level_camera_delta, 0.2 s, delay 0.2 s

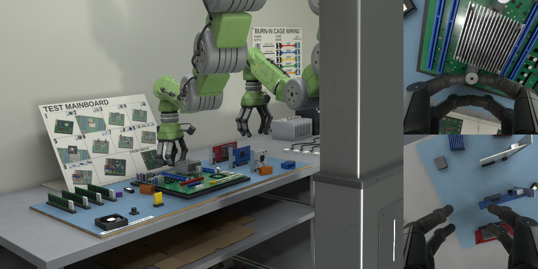R 178 279 1699, 0 100 0, -87 0 -48, 56, tips 19 -36 146, 18 36 147, -18 36 147, -18 -36 147. L -112 357 1546, 0 100 0, -47 0 -88, 12, tips 19 15 130, 18 -13 130, -18 -5 129, -18 5 129. Base. Camera 1258, -1 16 99, 100 4 0

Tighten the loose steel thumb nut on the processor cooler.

R500500500500500500501t500500500i500500500m500500500r500500500 L502500502500515500488t500480487i500528480m500524481r500477481 B500500500
